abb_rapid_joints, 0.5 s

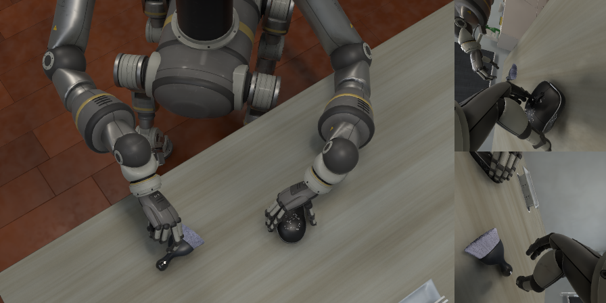R joints 83 9 -54 75 -149 51 164, 808 68 81, 49 -8 -87, 46 87 17, 40, tips 13 13 104, 20 66 105, 5 66 105, -8 34 56, -18 33 50. L joints 48 40 -4 91 -111 74 94, 695 329 27, 47 12 -88, -18 98 4, 80, tips 13 7 104, 18 -85 105, 3 -86 105, -10 -86 102, -24 -85 88. Torso joints 140. Camera 1360 307 1502, -48 -9 -87, -18 98 0
T_ROB_R: MoveAbsJ [82.6,9.0,-54.3,75.4,-149.1,51.1,163.8], vmax, fine, tool0;
T_ROB_R: g_MoveTo 39.7;
T_ROB_R: Set_thumb [12.6,13.5,104.3];
T_ROB_R: Set_index [19.6,66.0,105.1];
T_ROB_R: Set_middle [5.3,65.6,105.3];
T_ROB_R: Set_ring [-8.3,33.7,55.9];
T_ROB_R: Set_little [-18.3,33.1,50.5];
T_ROB_L: MoveAbsJ [48.0,39.6,-4.0,91.4,-110.8,73.6,94.3], vmax, fine, tool0;
T_ROB_L: g_MoveTo 79.6;
T_ROB_L: Set_thumb [12.6,6.6,104.4];
T_ROB_L: Set_index [17.7,-85.4,105.5];
T_ROB_L: Set_middle [3.4,-85.8,105.2];
T_ROB_L: Set_ring [-10.5,-86.1,102.1];
T_ROB_L: Set_little [-23.5,-84.5,87.7];
Set_torso [139.8];

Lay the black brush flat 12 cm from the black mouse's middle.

T_ROB_R: MoveAbsJ [81.0,5.9,-54.4,68.0,-149.7,45.9,162.2], vmax, fine, tool0;
T_ROB_R: g_MoveTo 23.1;
T_ROB_R: Set_thumb [13.7,26.9,103.4];
T_ROB_R: Set_index [19.6,58.0,105.1];
T_ROB_R: Set_middle [5.3,57.7,104.3];
T_ROB_R: Set_ring [-8.3,33.6,53.8];
T_ROB_R: Set_little [-17.3,33.1,48.5];
T_ROB_L: MoveAbsJ [47.4,39.4,-4.0,90.9,-110.8,72.9,93.5], vmax, fine, tool0;
T_ROB_L: g_MoveTo 57.0;
T_ROB_L: Set_thumb [12.8,-3.3,104.7];
T_ROB_L: Set_index [17.6,-71.8,105.8];
T_ROB_L: Set_middle [3.4,-75.2,105.2];
T_ROB_L: Set_ring [-10.4,-75.3,102.1];
T_ROB_L: Set_little [-23.0,-73.9,91.6];
